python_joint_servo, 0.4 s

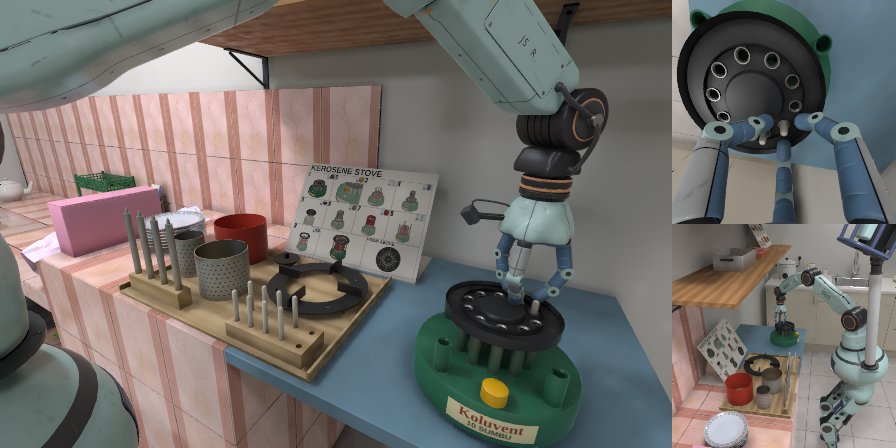R joints 40 51 68 6 55 -27, 467 -412 157, 0 0 -100, 96 -29 0, 30, tips 0 -22 146, 20 11 147, -20 12 147. Torso joints 288. Base. Camera -50 -365 406, 83 45 -32, 48 -88 1
arm.servo_j([0.706, 0.892, 1.192, 0.101, 0.963, -0.467])
arm.gripper.move(0.030)
arm.move_thumb(0.000, -0.022, 0.146)
arm.move_index(0.020, 0.011, 0.147)
arm.move_middle(-0.020, 0.012, 0.147)
torso.move(0.288)
base.move(0.000, 0.000, 0.000)

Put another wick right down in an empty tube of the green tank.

arm.servo_j([0.707, 0.863, 1.197, 0.100, 0.986, -0.465])
arm.gripper.move(0.033)
arm.move_thumb(0.000, -0.026, 0.147)
arm.move_index(0.020, 0.012, 0.147)
